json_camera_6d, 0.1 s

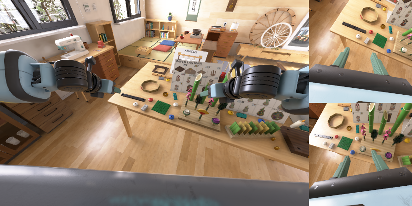R 254 -42 473, -6 4 100, 100 -6 6, 60. L -204 -61 495, 12 6 99, 98 13 -13, 60. Base. Head 3 45. Camera 671, 0 -70 -71
{"right": {"position": [0.254, -0.042, 0.473], "rotation": [-0.066, -0.997, 0.039, 0.996, -0.063, 0.059], "gripper": 0.060}, "left": {"position": [-0.204, -0.061, 0.495], "rotation": [0.139, -0.989, 0.040, 0.983, 0.133, -0.129], "gripper": 0.060}, "base": [0.000, 0.000, 0.000], "head": [0.051, 0.791]}

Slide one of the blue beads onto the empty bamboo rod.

{"right": {"position": [0.256, -0.041, 0.474], "rotation": [-0.065, -0.997, 0.040, 0.996, -0.062, 0.060], "gripper": 0.060}, "left": {"position": [-0.202, -0.061, 0.495], "rotation": [0.140, -0.989, 0.039, 0.983, 0.134, -0.129], "gripper": 0.060}, "base": [0.041, 0.023, -0.117], "head": [0.052, 0.788]}
